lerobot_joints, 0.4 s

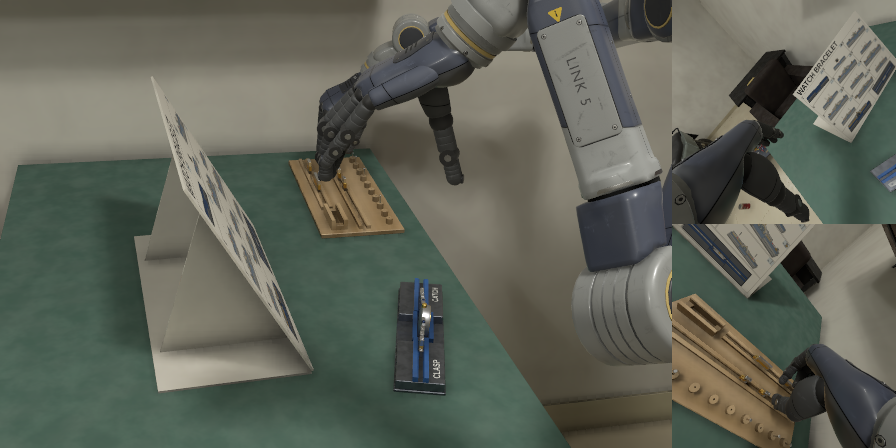R joints 64 69 -87 70 72 -47 -21, 595 -400 74, 6 -16 -99, 93 38 0, 7, tips 15 31 125, 16 62 125, 7 44 74, -10 40 66, -21 39 60. L joints 60 71 -35 111 63 -115 23, 437 320 342, 0 0 -100, -100 0 0, 96, tips 15 12 123, 21 -106 124, 4 -106 125, -13 -107 122, -28 -104 102. Torso joints 589. Base. Camera 370 1132 676, 13 -89 -44, -99 -16 3
{"right_j1.pos": 64.3, "right_j2.pos": 68.6, "right_j3.pos": -86.8, "right_j4.pos": 69.5, "right_j5.pos": 72.1, "right_j6.pos": -47.4, "right_j7.pos": -21.4, "right_grip.pos": 7, "right_thumb_x.pos": 15.2, "right_thumb_y.pos": 31.2, "right_thumb_z.pos": 124.6, "right_index_x.pos": 15.8, "right_index_y.pos": 62.3, "right_index_z.pos": 125.1, "right_middle_x.pos": 6.6, "right_middle_y.pos": 43.6, "right_middle_z.pos": 74.4, "right_ring_x.pos": -9.9, "right_ring_y.pos": 40.2, "right_ring_z.pos": 66.1, "right_little_x.pos": -21.3, "right_little_y.pos": 39.1, "right_little_z.pos": 59.7, "left_j1.pos": 59.9, "left_j2.pos": 71.2, "left_j3.pos": -35.0, "left_j4.pos": 111.4, "left_j5.pos": 62.5, "left_j6.pos": -114.7, "left_j7.pos": 23.0, "left_grip.pos": 100, "left_thumb_x.pos": 15.0, "left_thumb_y.pos": 12.0, "left_thumb_z.pos": 123.1, "left_index_x.pos": 21.1, "left_index_y.pos": -105.7, "left_index_z.pos": 124.2, "left_middle_x.pos": 4.0, "left_middle_y.pos": -106.2, "left_middle_z.pos": 125.3, "left_ring_x.pos": -12.5, "left_ring_y.pos": -106.9, "left_ring_z.pos": 121.5, "left_little_x.pos": -28.1, "left_little_y.pos": -104.4, "left_little_z.pos": 102.2, "t1.pos": 588.9, "forward.pos": 0.0, "left.pos": 0.0, "turn_left.pos": 0.0}

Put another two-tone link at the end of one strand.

{"right_j1.pos": 63.8, "right_j2.pos": 67.2, "right_j3.pos": -86.6, "right_j4.pos": 66.8, "right_j5.pos": 72.2, "right_j6.pos": -46.0, "right_j7.pos": -23.6, "right_grip.pos": 7, "right_thumb_x.pos": 15.2, "right_thumb_y.pos": 31.1, "right_thumb_z.pos": 124.8, "right_index_x.pos": 15.7, "right_index_y.pos": 62.6, "right_index_z.pos": 125.3, "right_middle_x.pos": 6.5, "right_middle_y.pos": 43.5, "right_middle_z.pos": 74.4, "right_ring_x.pos": -9.9, "right_ring_y.pos": 40.2, "right_ring_z.pos": 66.4, "right_little_x.pos": -20.7, "right_little_y.pos": 39.1, "right_little_z.pos": 59.2, "left_j1.pos": 59.9, "left_j2.pos": 71.2, "left_j3.pos": -35.0, "left_j4.pos": 111.4, "left_j5.pos": 62.5, "left_j6.pos": -114.8, "left_j7.pos": 23.0, "left_grip.pos": 100, "left_thumb_x.pos": 15.0, "left_thumb_y.pos": 12.0, "left_thumb_z.pos": 123.1, "left_index_x.pos": 21.1, "left_index_y.pos": -105.7, "left_index_z.pos": 124.2, "left_middle_x.pos": 4.0, "left_middle_y.pos": -106.2, "left_middle_z.pos": 125.3, "left_ring_x.pos": -12.6, "left_ring_y.pos": -106.9, "left_ring_z.pos": 121.5, "left_little_x.pos": -28.2, "left_little_y.pos": -104.4, "left_little_z.pos": 102.2, "t1.pos": 588.9, "forward.pos": 0.1, "left.pos": 0.0, "turn_left.pos": 0.0}
